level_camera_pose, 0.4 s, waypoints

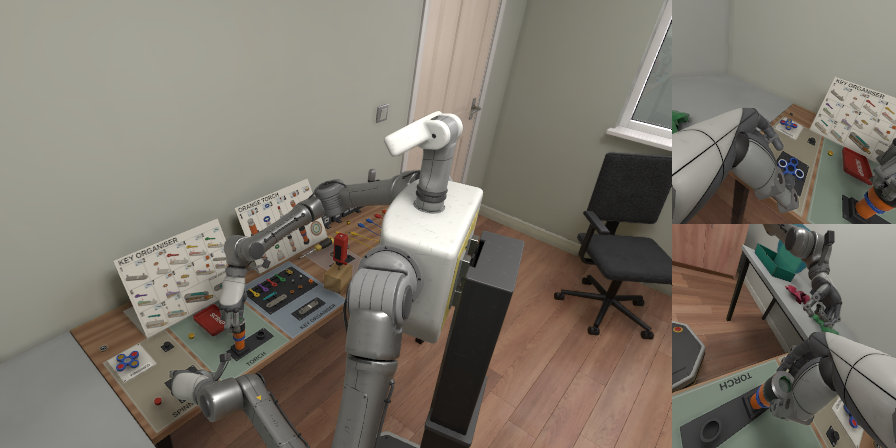R -255 1024 1030, 1 100 2, -16 2 -99, 36, tips 14 25 134, 26 77 135, 6 77 135, -11 44 68. L -320 1001 813, 1 65 76, 100 0 -1, 24, tips 15 -23 122, 17 -79 124, 7 -47 80, -11 -43 71. Base. Camera 1152, 3 53 85, 100 -5 0
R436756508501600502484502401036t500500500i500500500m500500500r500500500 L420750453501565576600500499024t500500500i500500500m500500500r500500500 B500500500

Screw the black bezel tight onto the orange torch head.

R436756507500600500415500447021t502517496i499489498m500490497r500501495 L420750453501565576600500499025t500501500m500499499r500500499
